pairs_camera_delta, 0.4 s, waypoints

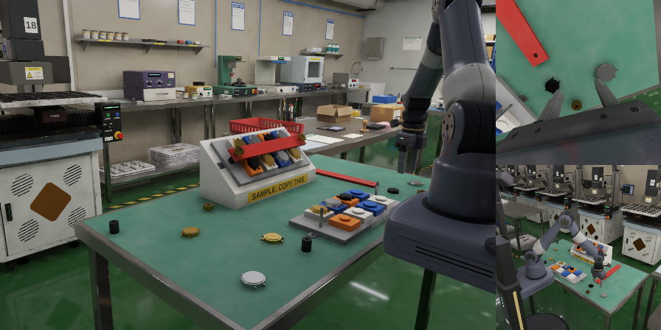R 528 10 1271, -3 96 27, 78 -14 61, 62. Base. Camera 404, 3 -96 -27

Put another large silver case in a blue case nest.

position x=+42 y=-2 z=+31 rotation rx=+0.7 ry=-25.3 rz=-7.3 | base forward=+0 left=+0 turn_left=+0.0
